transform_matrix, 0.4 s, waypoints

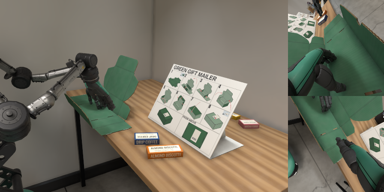R 443 -263 894, -33 -13 -93, 83 42 -36, 29, tips 55 104 74, 27 144 97, 4 153 102, -17 142 101, -39 122 87. L 565 41 797, 12 0 -99, -14 99 -1, 80, tips 14 2 124, 20 -94 125, 4 -94 126, -13 -95 122, -28 -96 107. Base. Camera 159 -1134 1265, 50 80 -32, 85 -53 1
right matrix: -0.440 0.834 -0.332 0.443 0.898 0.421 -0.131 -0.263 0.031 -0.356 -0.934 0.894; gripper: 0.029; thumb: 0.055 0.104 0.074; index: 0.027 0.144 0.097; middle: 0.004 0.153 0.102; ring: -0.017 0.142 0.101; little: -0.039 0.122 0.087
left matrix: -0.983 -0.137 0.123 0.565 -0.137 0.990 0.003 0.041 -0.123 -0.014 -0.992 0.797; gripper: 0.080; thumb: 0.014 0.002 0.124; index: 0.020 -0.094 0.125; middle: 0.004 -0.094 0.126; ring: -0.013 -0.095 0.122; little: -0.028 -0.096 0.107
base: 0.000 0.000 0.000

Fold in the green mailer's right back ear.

right matrix: -0.347 0.825 -0.446 0.472 0.938 0.304 -0.167 -0.292 -0.002 -0.476 -0.879 0.908; ring: -0.017 0.145 0.097; little: -0.040 0.124 0.084
left matrix: -0.985 -0.134 0.112 0.564 -0.135 0.991 0.001 0.043 -0.111 -0.014 -0.994 0.781; gripper: 0.065; thumb: 0.015 -0.005 0.125; index: 0.021 -0.091 0.126; middle: 0.004 -0.092 0.126
